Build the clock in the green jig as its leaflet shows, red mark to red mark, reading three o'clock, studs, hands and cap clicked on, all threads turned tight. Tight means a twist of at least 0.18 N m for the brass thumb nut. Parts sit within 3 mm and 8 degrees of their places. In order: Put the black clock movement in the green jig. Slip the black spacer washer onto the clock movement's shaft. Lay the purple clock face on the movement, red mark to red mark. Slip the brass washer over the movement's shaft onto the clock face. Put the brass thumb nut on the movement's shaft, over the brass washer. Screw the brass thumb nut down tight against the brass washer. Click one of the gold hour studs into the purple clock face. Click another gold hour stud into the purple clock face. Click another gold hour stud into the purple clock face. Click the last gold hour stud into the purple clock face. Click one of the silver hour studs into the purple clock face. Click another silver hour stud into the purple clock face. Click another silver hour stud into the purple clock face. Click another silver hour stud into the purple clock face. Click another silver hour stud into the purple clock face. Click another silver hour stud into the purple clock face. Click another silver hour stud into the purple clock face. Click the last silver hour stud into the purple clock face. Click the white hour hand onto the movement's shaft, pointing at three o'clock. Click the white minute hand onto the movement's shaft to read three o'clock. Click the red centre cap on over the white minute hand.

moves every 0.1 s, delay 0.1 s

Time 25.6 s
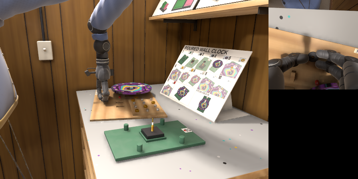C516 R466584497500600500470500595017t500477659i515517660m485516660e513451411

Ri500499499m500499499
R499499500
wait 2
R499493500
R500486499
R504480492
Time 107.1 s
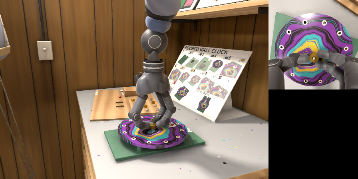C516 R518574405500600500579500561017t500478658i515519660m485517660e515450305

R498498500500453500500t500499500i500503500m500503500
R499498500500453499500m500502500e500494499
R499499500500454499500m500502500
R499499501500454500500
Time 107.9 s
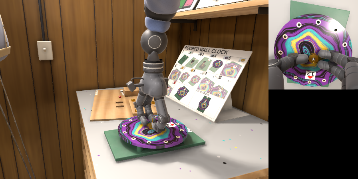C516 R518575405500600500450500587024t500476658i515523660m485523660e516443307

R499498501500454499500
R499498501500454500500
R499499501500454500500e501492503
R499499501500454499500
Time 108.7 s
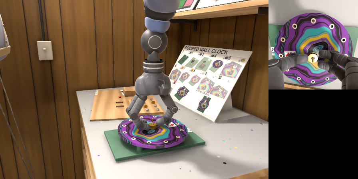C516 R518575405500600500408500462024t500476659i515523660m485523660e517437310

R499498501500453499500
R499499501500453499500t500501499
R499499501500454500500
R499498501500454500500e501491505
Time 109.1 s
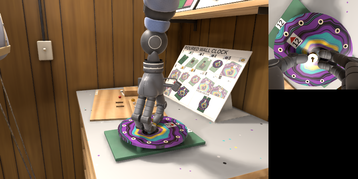C516 R518575405500600500456500410025t500476659i515523660m485523660e517433312

R499498500500454499500
R499498500500454499500
R498498501500454500500e501492506
R498499501500453500500
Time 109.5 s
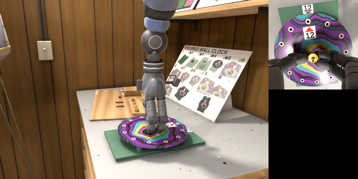C516 R518575405500600500525500403024t500476658i515523660m485523660e518429314

R499499501500453500500
R499498501500456500500
R499498500500463499500e499507495
R499499500500473499500
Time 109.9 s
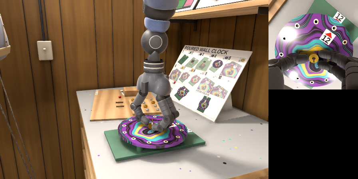C516 R518575405499600500582501443024t500476658i515523660m485523660e518425317

R499499499500487500500
hold
hold
Rt500501500i500498499m500499500
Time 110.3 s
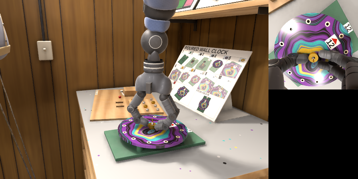C516 R518574405500600500594500465024t500476658i515523660m485523660e518427316

Rt500505500i500495499m500495500
R499499501500501500500i500495500
R499499501500503500500i500495500m500495500
R499499501500505500500t500498500i500495500m500495500
R499499500500509500500i500495500m500495500
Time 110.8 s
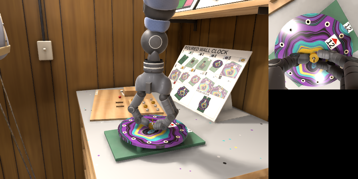C516 R518574405500600500593500463016t500480659i515518660m485518660e518427316

R499499500500517500500i500501500m500499500e498514493
R498499500500525500500t500503499i500500499e496524485
R498499500500535500500t500506498i500499499m500499499
R498499500499543500500t500507497i500496498m500497498
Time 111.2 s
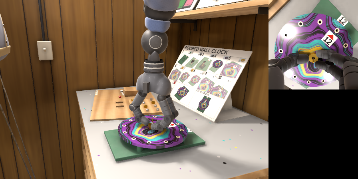C516 R518575405500600500581501441016t500478659i515517660m485516660e517432312

R499499501499545500500
R499499501500546500500i500495498m500495498
R499498500500546500500t500505498
R499499499500546500500e498508495
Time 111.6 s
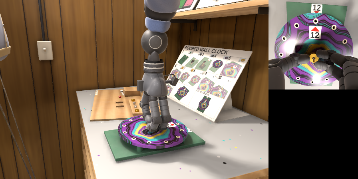C516 R518575405499600500525500403013t500480658i515516660m485516660e517438310

R499499500500546500500m500496498
R498499500500546500500
R498499500500546500500
R498499499500546500500e499506497
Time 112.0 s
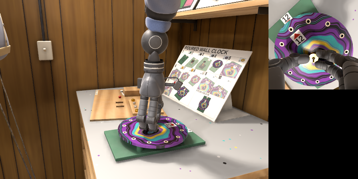C516 R518575405500600501456500410013t500480658i515516660m485515660e516442308

R498499500499546500500
R498499500499545500500e500505497
R498499500500544500500e500500498
R498499500500545500500
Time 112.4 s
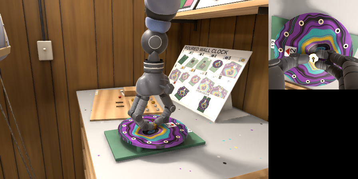C516 R518575405500600500408500460013t500479658i515516660m485515660e516444307

R498499500500546500500
R497499500500546500500
R497499500500546500500e499503497
R497499500500546501500
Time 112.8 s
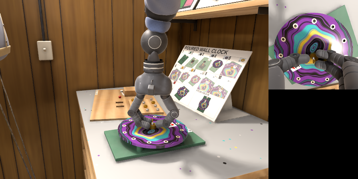C516 R518575405501600500404500529013t500480658i515516660m485515660e515446306

R498499500500546501500
R498499500500546500500e498508497
R497499500500546500500
R497499501500546500500
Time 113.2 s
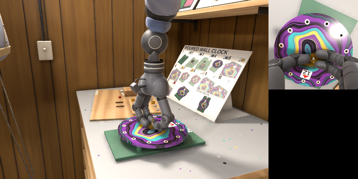C516 R518575405500600500446500584013t500480658i515515660m485515660e515448306

R498499501500546500500e498508496
R498499501500546500500
R498499501500546500500e498506496
R498499501500545500500
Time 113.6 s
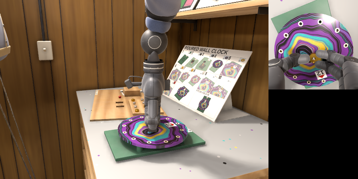C516 R518575405500600500514500599013t500480658i515516660m485515660e514451305

R498499501500545500500e498506496
R498499501500546500500
R498499501500543500500e499502498
R499499501500535500500e500497499
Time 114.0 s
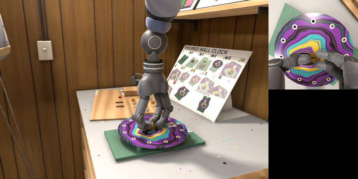C516 R518575405500600500575500566012t500480658i515516660m485515660e514454304

R499499501500524500500
R499499501500511500500
Rt500504499
Rt500503500i500497499m500497498
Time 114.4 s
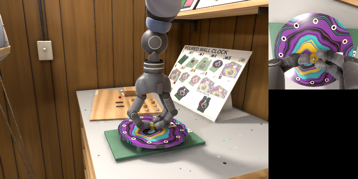C516 R518575405500600500594501534012t500480658i515516660m485515660e514453304

hold
Rt500502499i500498499m500498499
R498499500500499499500t500501500i500499500m500499500
R498499500500495499500t500499500i500501500m500501500
R499499500500486500500t500497500i500502500m500503500
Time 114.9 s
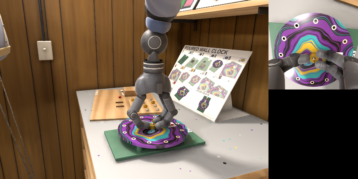C516 R518575405500600500594500535013t500480659i515516660m485516660e514453304

R499499501500476500500t500496500i500504500m500504500e500496499
R499499501500465500500t500496500i500504500m500504500
R499499501500457500500t500498500i500504500m500504500e501494502
R498499500500454500500m500503500
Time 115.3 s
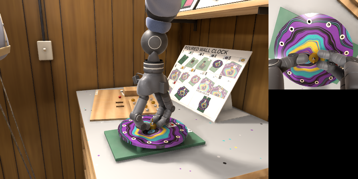C516 R518575405500600500570500572022t500476659i515520660m485520660e514452305

R499498501500453499500
R499498501500453499500e501493502
R499498500500454500500t500501500
R499498500500454500500
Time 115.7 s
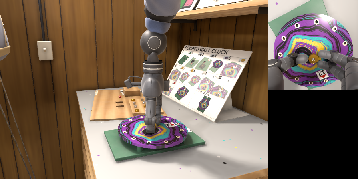C516 R518575405500600500505500600024t500475659i515522660m485522660e515449306

R499499500500454500500e500495500
R499499501500454500500
R499498501500454499500
R499499500500453499500e501492501
